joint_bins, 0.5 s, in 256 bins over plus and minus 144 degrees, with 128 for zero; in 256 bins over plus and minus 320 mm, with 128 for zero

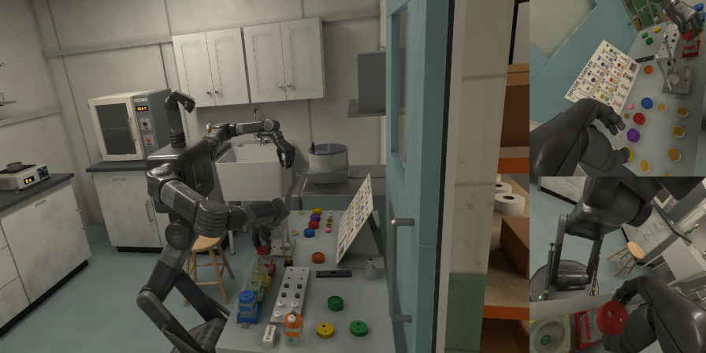R joints 79 39 -100 99 117 -70 -90, 336 -106 118, 0 0 -100, -77 64 0, 49, tips 15 12 124, 24 75 126, 6 76 125, -10 42 56, -22 42 51. L joints 70 99 -63 112 112 -62 -29, 351 417 303, 0 0 -100, -77 64 0, 27, tips 15 -26 125, 24 -67 125, 6 -68 125, -10 -40 66, -21 -39 60. Torso joints 369. Base. Camera 720 -1376 867, -25 92 -32, 97 23 -10

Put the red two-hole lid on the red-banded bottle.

127 128 128 127 127 128 128 86 129 136 126 128 124 127 128 124 127 128 128 129 128 128 128 128 128 128 128 128 128 128 72 128 128 128 128 128 128 128 128 128 128 128 128 128 128 128 128 128 128 128
